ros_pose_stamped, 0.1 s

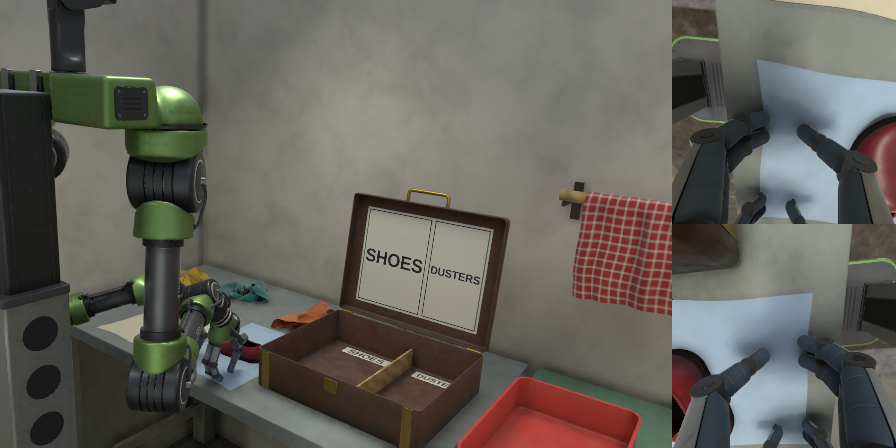R 374 -66 802, 0 0 -100, -100 0 0, 30, tips 0 -24 145, 12 23 147, -12 23 147. L 375 70 802, 0 -1 -100, 100 -1 0, 29, tips 0 23 145, 12 -23 146, -12 -23 146. Base. Camera -603 -1075 1532, 80 56 -23, 58 -81 5
right_pose: {position: {x: 0.3743, y: -0.0664, z: 0.8018}, orientation: {x: -0.706, y: 0.708, z: -0.001, w: 0.001}}
right_gripper: {position: 0.0296}
right_thumb: {thumb_x: 0.0000, thumb_y: -0.0238, thumb_z: 0.1451}
right_index: {index_x: 0.0115, index_y: 0.0229, index_z: 0.1466}
right_middle: {middle_x: -0.0115, middle_y: 0.0229, middle_z: 0.1466}
left_pose: {position: {x: 0.3749, y: 0.0697, z: 0.8021}, orientation: {x: 0.709, y: 0.705, z: -0.002, w: 0.001}}
left_gripper: {position: 0.0287}
left_thumb: {thumb_x: 0.0000, thumb_y: 0.0226, thumb_z: 0.1448}
left_index: {index_x: 0.0115, index_y: -0.0234, index_z: 0.1460}
left_middle: {middle_x: -0.0115, middle_y: -0.0229, middle_z: 0.1462}
base: {forward: 0.0000, left: 0.0000, turn_left: 0.000}

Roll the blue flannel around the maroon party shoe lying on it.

right_pose: {position: {x: 0.3741, y: -0.0660, z: 0.8007}, orientation: {x: -0.706, y: 0.708, z: -0.001, w: 0.001}}
right_gripper: {position: 0.0298}
right_thumb: {thumb_x: 0.0000, thumb_y: -0.0241, thumb_z: 0.1452}
right_index: {index_x: 0.0115, index_y: 0.0233, index_z: 0.1461}
right_middle: {middle_x: -0.0115, middle_y: 0.0233, middle_z: 0.1461}
left_pose: {position: {x: 0.3754, y: 0.0687, z: 0.8006}, orientation: {x: 0.709, y: 0.705, z: -0.002, w: 0.002}}
left_gripper: {position: 0.0298}
left_thumb: {thumb_x: 0.0000, thumb_y: 0.0238, thumb_z: 0.1458}
left_index: {index_x: 0.0115, index_y: -0.0234, index_z: 0.1468}
left_middle: {middle_x: -0.0115, middle_y: -0.0231, middle_z: 0.1471}
